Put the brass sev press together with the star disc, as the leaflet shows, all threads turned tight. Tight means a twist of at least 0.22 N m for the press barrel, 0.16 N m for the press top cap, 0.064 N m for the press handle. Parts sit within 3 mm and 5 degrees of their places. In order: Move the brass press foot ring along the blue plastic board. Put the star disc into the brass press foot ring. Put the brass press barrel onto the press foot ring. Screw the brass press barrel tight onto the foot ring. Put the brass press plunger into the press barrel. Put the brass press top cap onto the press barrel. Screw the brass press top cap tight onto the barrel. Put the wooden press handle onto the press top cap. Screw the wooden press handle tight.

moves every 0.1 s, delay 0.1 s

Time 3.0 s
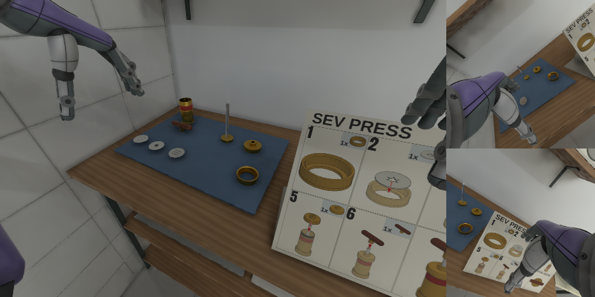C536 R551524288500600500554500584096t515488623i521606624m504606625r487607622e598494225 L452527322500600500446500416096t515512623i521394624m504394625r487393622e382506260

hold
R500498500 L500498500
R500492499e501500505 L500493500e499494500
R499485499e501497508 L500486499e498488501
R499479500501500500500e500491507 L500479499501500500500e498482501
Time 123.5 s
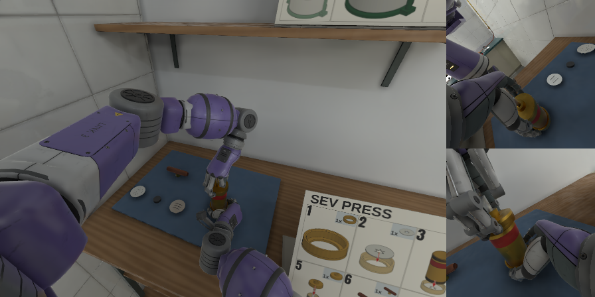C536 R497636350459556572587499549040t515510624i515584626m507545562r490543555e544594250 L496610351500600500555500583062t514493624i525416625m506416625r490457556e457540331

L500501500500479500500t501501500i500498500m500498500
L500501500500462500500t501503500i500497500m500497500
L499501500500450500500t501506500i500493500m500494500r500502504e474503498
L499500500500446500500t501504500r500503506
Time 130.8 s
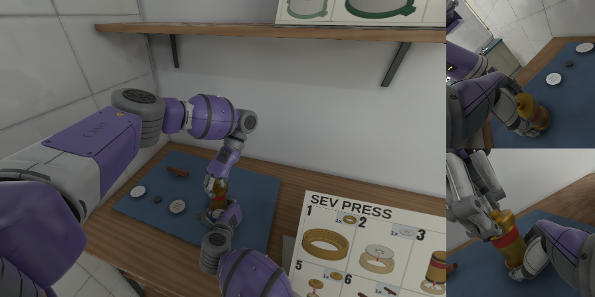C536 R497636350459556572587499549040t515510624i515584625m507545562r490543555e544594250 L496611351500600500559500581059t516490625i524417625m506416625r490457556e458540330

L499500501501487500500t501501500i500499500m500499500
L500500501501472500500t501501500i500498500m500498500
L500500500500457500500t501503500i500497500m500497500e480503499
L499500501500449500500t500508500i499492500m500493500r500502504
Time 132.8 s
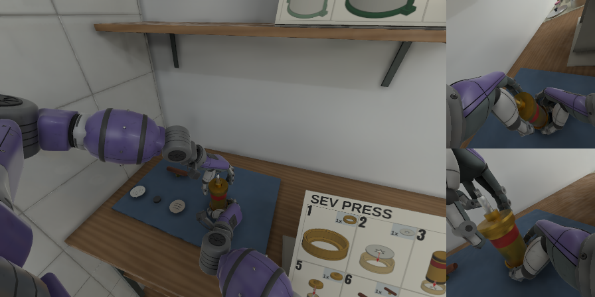C536 R497635350459556572587499549040t515510624i515584625m507545562r490543555e545594250 L495611351499600499421499439074t515498625i524409625m506408626r490459566e410536314

L501500502501454500500
L501500501500449500500
L501500501500447500500
L500500500500445500500e544508522
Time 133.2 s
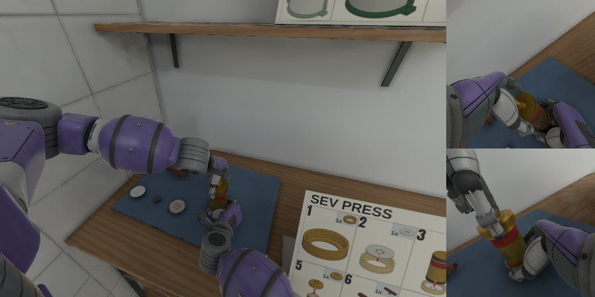C536 R497635350459556572587499549040t515510624i515584625m507545562r490543555e544594250 L496611352500600499474499403074t515498625i524409625m506408626r490459566e417539319

L500501500500445500500
L500500501500446501500
L500501500499446501500e545511512
L500501499499448501500
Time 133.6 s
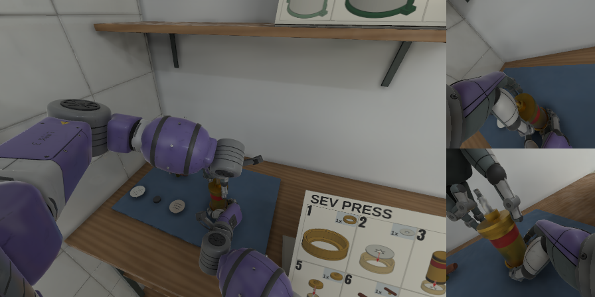C536 R497635350459556572587500549040t515510624i515584625m507545562r490543555e544594250 L495611352501600500558500419074t515498625i524409625m506408626r490459566e439544328

L501501499499453501500e534505505
L501501499499463501500e526495504
L501499501500479501500
L500500500
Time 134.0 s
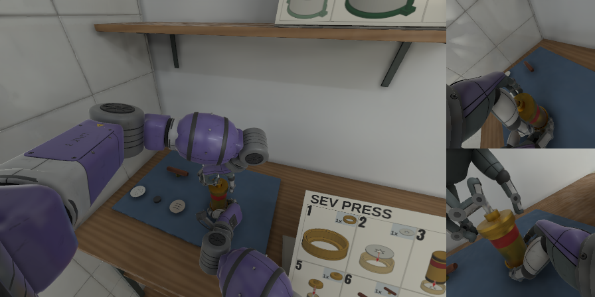C536 R497636350459556572587499549040t515510624i515584625m507545562r490543555e544594250 L496611352500600500595500467074t515498625i524409625m506408626r490459566e450545330

hold
hold
L500501501500502500500t500498500i500503500m500503500
L500500501500504500500t500492500i500508500m500508500
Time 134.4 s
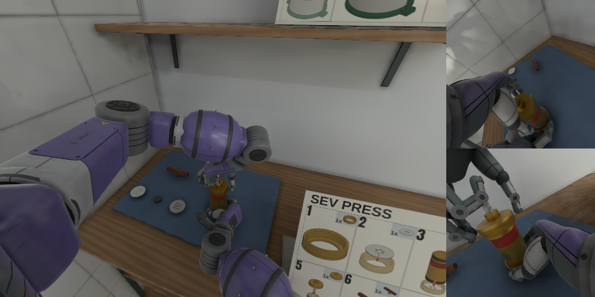C536 R497636350459556572587499549040t515510624i515584625m507545562r490543555e544594250 L496611352500600500595500469074t515498625i524409625m506409626r490459566e450545330

L500500500500507500500t500489500i500512500m500512500
L500500500500512500500t500489500i500505500m500506500
L500500500500528500500t500494500m500501499e484492499
L500500500500544499500t500482499i499506500m500506498r500500498
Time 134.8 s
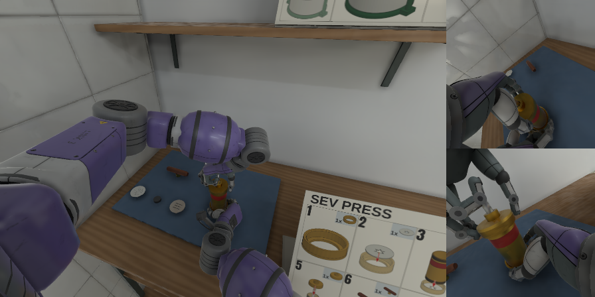C536 R497636350459556572587500549040t515510624i515584625m507545562r490543555e544594250 L496611352500600500590500456061t516492625i524416625m506416626r490459566e447543329

L499500500500552500500t501471496i499513499m500513497r500500497
L499500501500553500500t501470495i499514499m500514497e460488491
L499500501500553500500t500467494i498517498m499517497r500500497
L499500501500553500500r500500497
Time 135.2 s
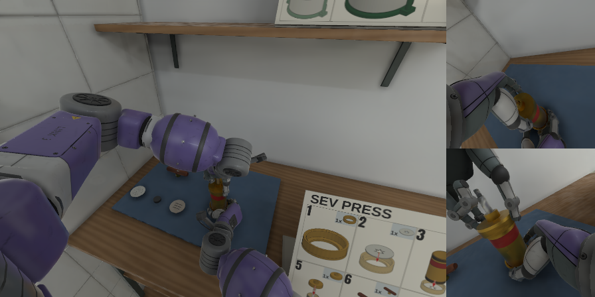C536 R497635350459556572587500549040t515510624i515584625m507545562r490543555e544594250 L496611352500600500535500406058t516490625i524417626m506417625r490459563e431539326

Rt500529495i502473495 L499500501500552500500e456492480
L498500500500553499500t500467493i499516498r500500497
L498500501500552499500
Rt500528496i503474496 L498501501500549500500e476493484
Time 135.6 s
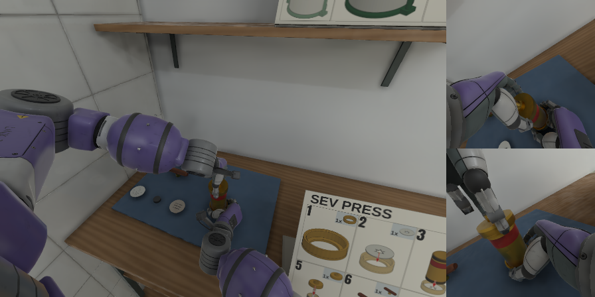C536 R497635350459556572587500549040t515509624i515583625m507545562r490543555e544594250 L496611351499600500460500408058t517490625i524417625m506417625r490459559e414536317

L498500501500543500500t499469494r500499498
Rt500527496i503475496 L499500501499535499500t499470495m500515497
L499500502499531499500t499472495i499515498
Rt500529495 L499500502500530500500t500473495i499514498m501514497r500499499
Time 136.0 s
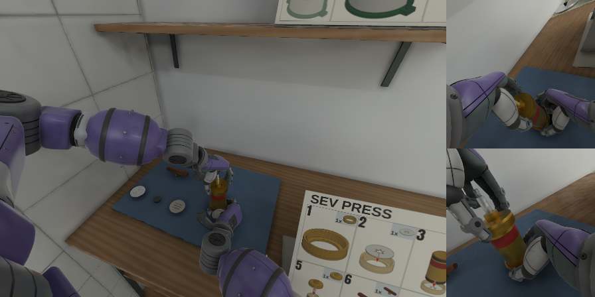C536 R497636350459556572587500549040t515509624i516583625m507545562r490543555e544594250 L496611351499600500419499442058t516490625i524417625m506417625r490458557e411534315

L499500502500529500500t500474496m500513497
L499500502500529500500t500475497i498513499e507507505
L499500502500530500500
L499500502499535500500t500474496r500499500
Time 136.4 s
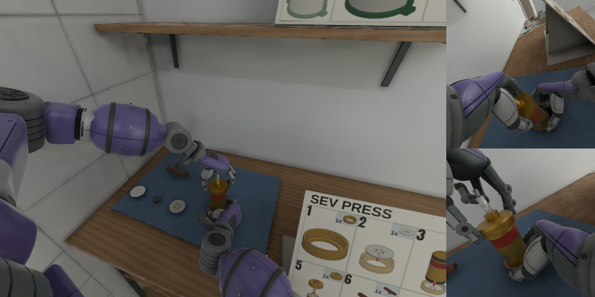C536 R497636350459556572587500549040t515509624i516584625m507545562r490543555e544594250 L496611351500600501402500482058t515490625i524417625m506417625r490457556e412534316

L500500502499543500500t500472495i499515498m500514497
L501500502499548500500t500471494i499516498m500516497
L501500502500551500500t500469494i498517498m500517497
L501500501500553500500i498517498e546506520
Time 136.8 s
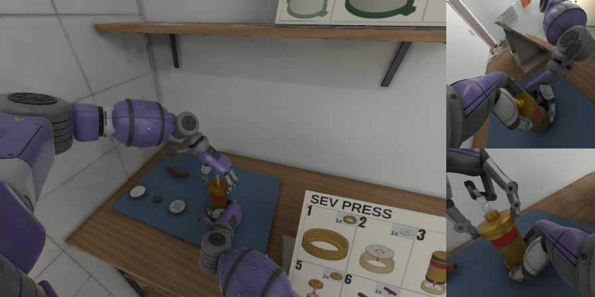C536 R497636350459556572587500549040t515510624i516584625m507545562r490543555e544594250 L495611351500600500412500548058t516490624i524417625m506416625r490457556e425539323

L501500501500554501500t500470494
L501500501500554501500
L501500501499553501500t500471495i499516498m500516497e550502511
L501500500499554501500
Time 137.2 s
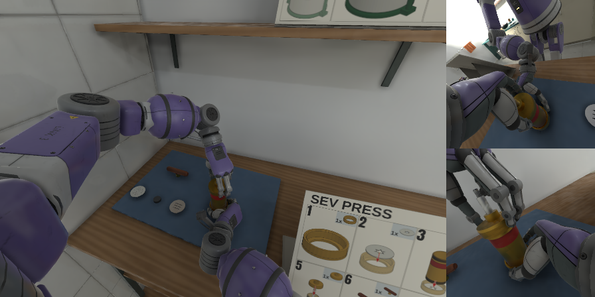C536 R497636350459556572587500549040t515510624i516584625m507545562r490543555e544594250 L495611352501600501472500596058t515490624i524417625m506416625r490457556e445541329

L501500500500553501500t501472495i498515498m500515497
L501500500500549501500e530496502
Rt501528496 L501500500500543501500t501473496i498513499m500514498
L501500499500530501500
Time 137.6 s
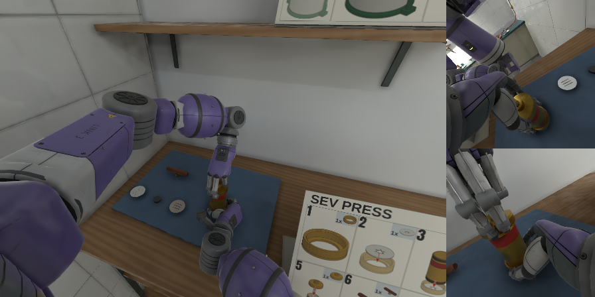C536 R497636350459556572587500549040t515510624i516584625m507545562r490543555e544594250 L495611352500600500536500593058t515490624i524418625m506417625r490457556e455540330

L501500499500514500500t501474496
L501500499500504500500m500513497
Lt501473496
hold
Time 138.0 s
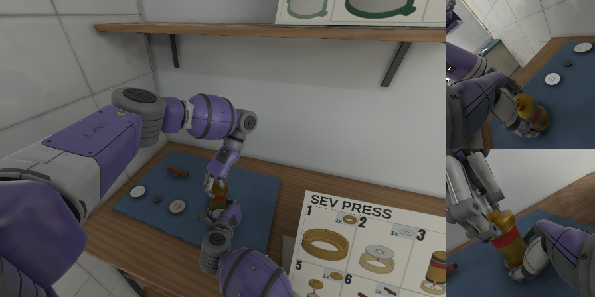C536 R497636350459556572587500549040t516510625i516584625m507545562r490543555e544594250 L496611352500600500560500580058t515491624i524418625m506417625r490457556e459540330

L501500500500499500500t500486499i499507500m500507499
L501500499500497500500t499500500i500501500m500500501
Rt501529495i502473496 L501500499500494500500t500501500i500499500m500499500
L501500499500492500500t500501500i500498500m500499500
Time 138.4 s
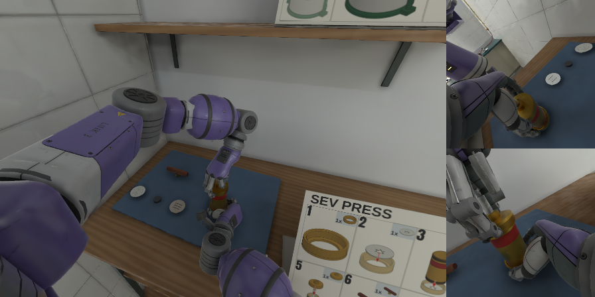C536 R497636350459556572587500549040t516510625i516584625m507545562r490543555e544594250 L496611351500600500558500582061t515492624i524417626m507416626r490457556e458540330

L501500500500481500500t500501500i500498500m500498500
L500500500500463500500t500502500i500497500m500497500e485501500
L499501500500451500500t500507500i500493500m500493500r500502504
L499500501500446500500t500505500m500495500r500501505
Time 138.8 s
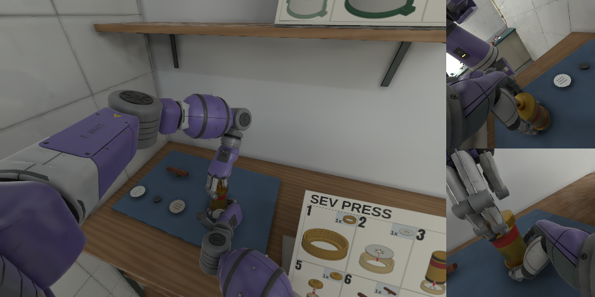C536 R497636350459556572587500549040t516510624i516584626m507545562r490543555e544594250 L496611351500600500523500597066t515494624i524413626m507413626r490457556e452540330

L499500500500446500500i500497500r500501505e459500494
L500499500500447499500t500499500r500501505
L500499500500447499500t500499500r500501504
L499500500500447499500r500501504e451494484
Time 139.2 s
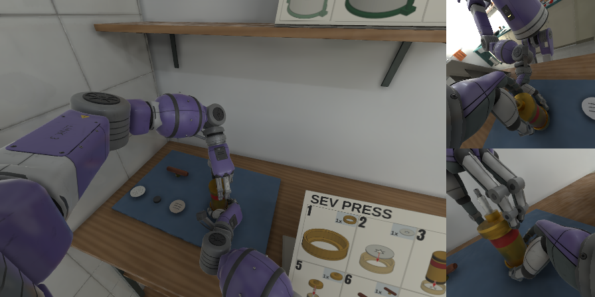C536 R497636350459556572587500549040t516510624i516584625m507545562r490543555e544594250 L496611351500600500449500586074t515498625i524409626m507409626r490459563e434541327

L499500500500445500500
L500500500500446499500
L500500500500450499500e465491481
L500500500501457499500
